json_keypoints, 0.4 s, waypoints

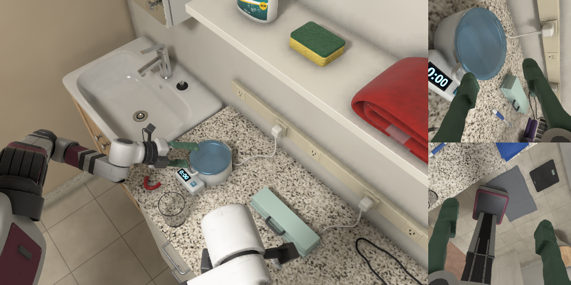R 527 16 425, 0 0 -100, 0 -100 0, 100. L 352 474 140, 74 38 -55, 48 27 83, 60. Camera 548 -176 1086, -10 59 -80, 99 10 -5
{"right": {"points": [526.8, 16.1, 545.5, 526.9, 75.9, 425.4, 526.8, -44.1, 425.5]}, "left": {"points": [263.2, 429.0, 206.5, 371.7, 485.1, 173.6, 333.2, 463.4, 106.9]}}

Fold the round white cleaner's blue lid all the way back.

{"right": {"points": [526.9, 15.1, 544.7, 527.0, 75.1, 424.7, 526.8, -44.9, 424.7]}, "left": {"points": [281.2, 401.0, 206.0, 365.9, 480.6, 156.1, 325.3, 446.2, 96.4]}}
